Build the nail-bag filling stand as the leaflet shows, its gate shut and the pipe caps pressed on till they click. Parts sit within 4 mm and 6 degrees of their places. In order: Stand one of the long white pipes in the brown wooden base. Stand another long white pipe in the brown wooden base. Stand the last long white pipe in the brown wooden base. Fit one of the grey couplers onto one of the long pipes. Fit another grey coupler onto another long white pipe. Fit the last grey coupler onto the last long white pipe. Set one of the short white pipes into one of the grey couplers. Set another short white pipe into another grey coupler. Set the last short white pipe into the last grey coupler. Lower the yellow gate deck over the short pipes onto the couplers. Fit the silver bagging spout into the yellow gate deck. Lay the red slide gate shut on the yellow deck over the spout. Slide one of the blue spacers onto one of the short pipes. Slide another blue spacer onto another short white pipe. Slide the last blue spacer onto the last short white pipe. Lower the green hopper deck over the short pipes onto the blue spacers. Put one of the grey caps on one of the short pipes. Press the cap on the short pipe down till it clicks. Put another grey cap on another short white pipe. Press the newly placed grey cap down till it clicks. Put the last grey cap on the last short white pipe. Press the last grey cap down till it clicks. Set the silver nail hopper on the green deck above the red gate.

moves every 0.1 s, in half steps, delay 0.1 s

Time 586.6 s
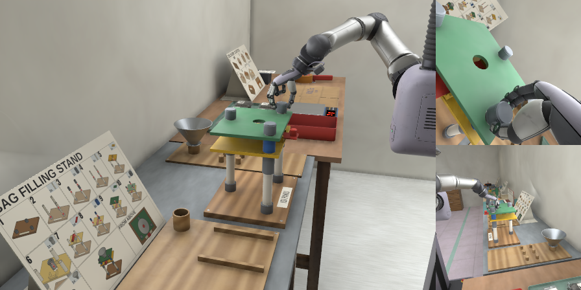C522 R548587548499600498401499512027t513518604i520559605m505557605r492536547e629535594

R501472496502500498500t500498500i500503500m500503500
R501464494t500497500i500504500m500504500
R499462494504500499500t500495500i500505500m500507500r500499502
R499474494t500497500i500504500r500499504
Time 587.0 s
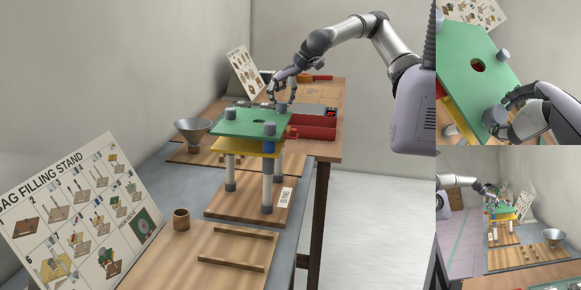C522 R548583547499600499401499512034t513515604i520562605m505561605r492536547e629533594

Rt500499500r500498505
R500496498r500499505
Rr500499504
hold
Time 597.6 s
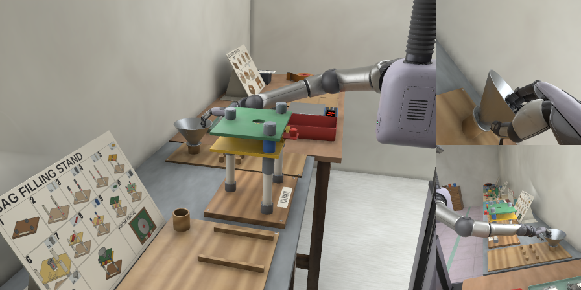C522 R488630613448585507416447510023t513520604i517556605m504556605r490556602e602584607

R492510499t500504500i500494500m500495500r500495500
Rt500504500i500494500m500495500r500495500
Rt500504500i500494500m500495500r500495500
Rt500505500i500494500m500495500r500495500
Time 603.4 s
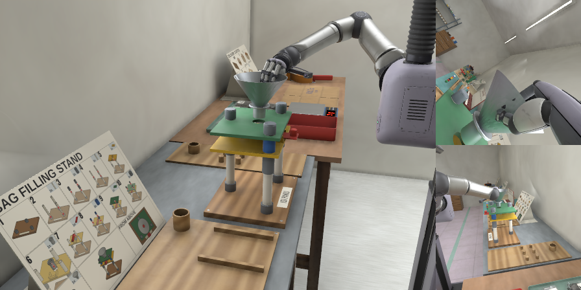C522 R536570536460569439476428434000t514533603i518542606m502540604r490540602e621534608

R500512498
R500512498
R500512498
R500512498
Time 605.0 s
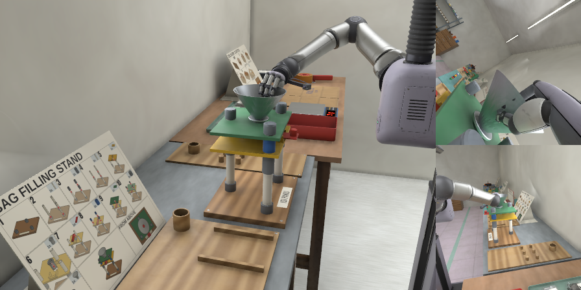C522 R536580536460569440476429434000t513533603i518542606m504540604r489541602e618538609

hold
hold
hold
Rt498527486i498478489m500494497r501496498
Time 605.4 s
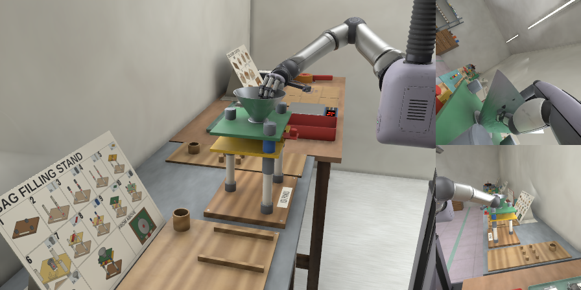C522 R536581536460569440476429434000t513533603i518542606m504540604r489540602e617539610

R502498500t499507498i499495498m500499499r500499500
Rt500499500i500501500m500501500r500501500
R502494502t500499499i500503500m501503500r500503500
R505484509t500498499i501504500m500504500r500504500e514500504
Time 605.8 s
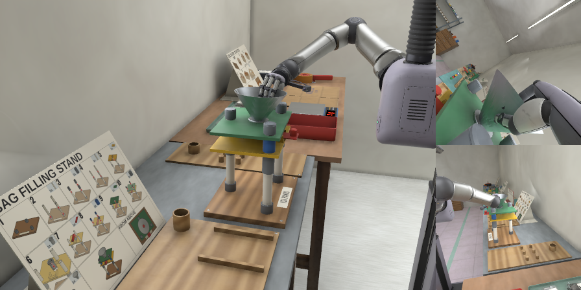C522 R536581536460569440476429434000t514530604i517543606m503541604r489541602e617539610

R509468520t499497499i500508500m500507500r500507500
R515446535t499487500i500520500m500515501r500516500
R521428548t499480501i500527498m500519501r500519500
R522412554t499481501m500521501r501520500
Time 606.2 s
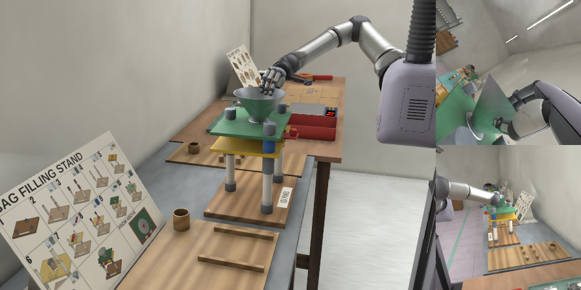C522 R538575540460569439476429434018t513522604i517555606m503552605r489553602e621538610

R522404556t500489500i500511499m500515500r501514500e562470491
R520402554t500496500e556474491
R519406549e548478489
R516422539e536482491
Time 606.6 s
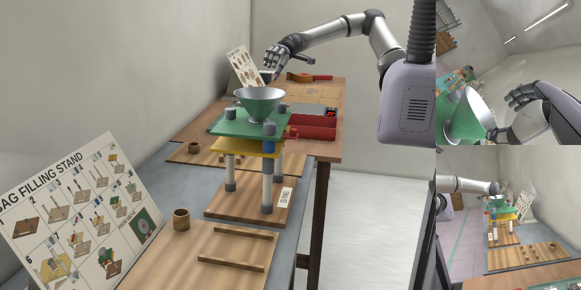C522 R541559550460569440476429434050t513508604i517571605m503570605r490570602e631532609

R512442528r500501500
R506466513
hold
hold
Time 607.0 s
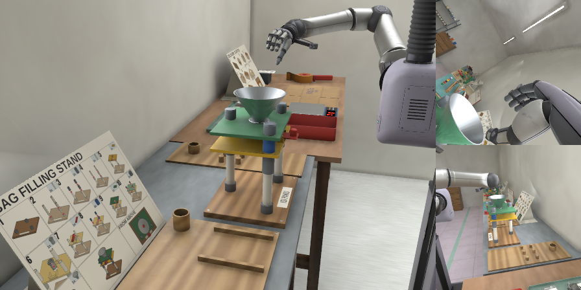C522 R543550555460569439476429434050t513508604i517571605m503570605r490571602e636530607

hold
R500500498
hold
hold
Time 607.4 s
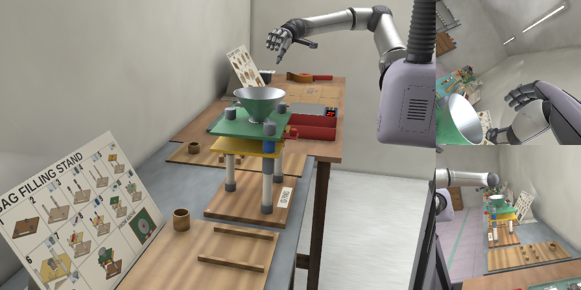C522 R543550555460569439476429434050t513508604i517571605m503570605r490571602e636530607

hold
hold
hold
hold
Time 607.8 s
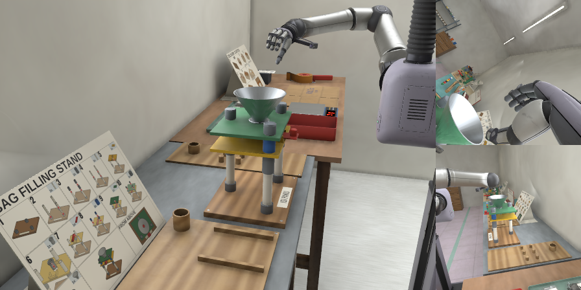C522 R543550555460569439476429434050t513508604i517571605m503570605r490571602e636530607

done
